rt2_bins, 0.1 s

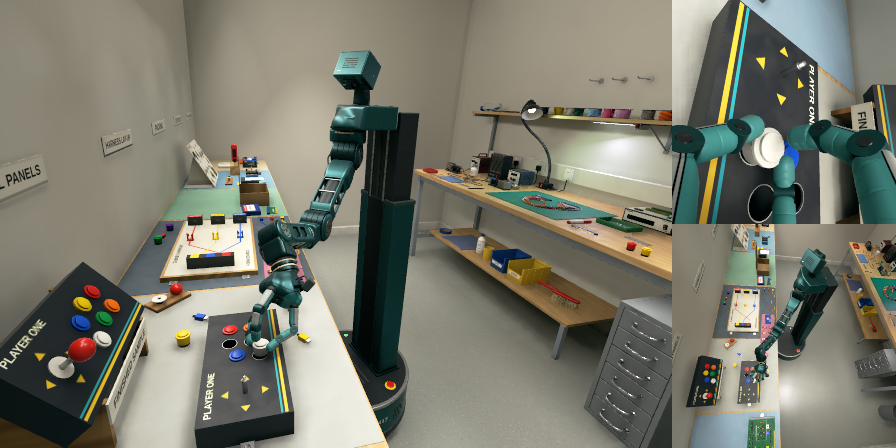R 581 530 91, 64 55 -54, 77 -51 39, 26, tips 0 -27 152, 11 6 147, -21 12 152. Base. Camera 743 1122 553, -46 -82 -33, -88 48 4

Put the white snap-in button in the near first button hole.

0 128 128 128 128 128 128 236 128 128 128 128 128 128 128 128 128 128 128 128
